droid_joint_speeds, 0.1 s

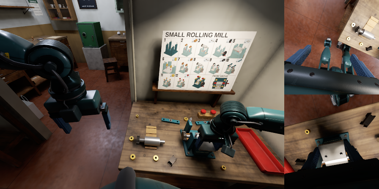R joints 88 82 -106 133 -103 77 -115, 302 -313 94, 0 0 -100, 21 98 0, 67. L joints 143 34 -127 126 -55 66 -110, 330 130 270, -1 0 -100, 0 -100 0, 110. Torso joints 428. Base. Camera 115 -10 549, 78 -9 -61, -12 -99 0

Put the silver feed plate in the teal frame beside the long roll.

[-0.06, -0.04, -0.04, 0.01, -0.13, -0.04, 0.07, 0.47, 0.00, 0.00, 0.00, 0.00, 0.00, 0.00, 0.00, 0.00, 0.000, 0.000, 0.000, 0.00]
